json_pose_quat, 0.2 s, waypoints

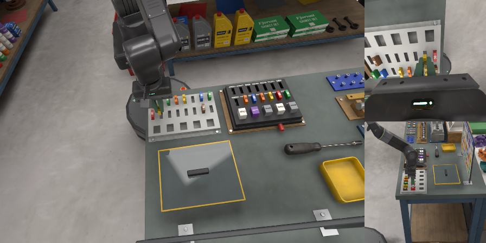R 535 37 59, 0 0 -100, -12 -99 0, 8. Base. Camera 926 81 588, -52 3 -86, 21 97 -9
{"arm": {"position": [0.535, 0.037, 0.059], "rotation": [0.001, 0.998, -0.062, 0.002], "gripper": 0.008}, "base": [0.000, 0.000, 0.000]}

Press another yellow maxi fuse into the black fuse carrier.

{"arm": {"position": [0.538, 0.057, 0.092], "gripper": 0.000}}
